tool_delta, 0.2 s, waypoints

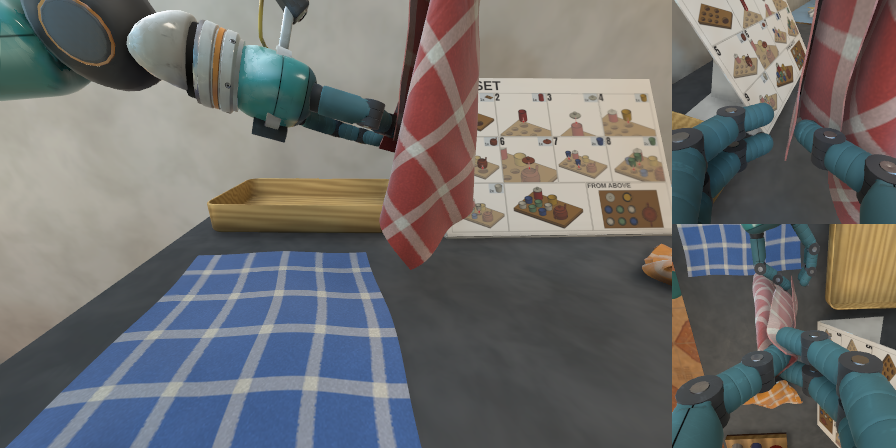R 79 -232 253, 0 100 0, -1 0 100, 0, tips 0 -4 145, 12 3 148, -12 2 146. L 52 -1 271, 91 27 31, 32 1 -95, 14, tips 0 16 145, 12 -15 147, -12 -15 147. Base. Head 0 23. Camera 975, 0 39 92, 100 0 0

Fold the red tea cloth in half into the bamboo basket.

R500500500t500510495i500488494m500493496 L500500506500500500501t500500501i500500500m500500500 B500500500 E500500
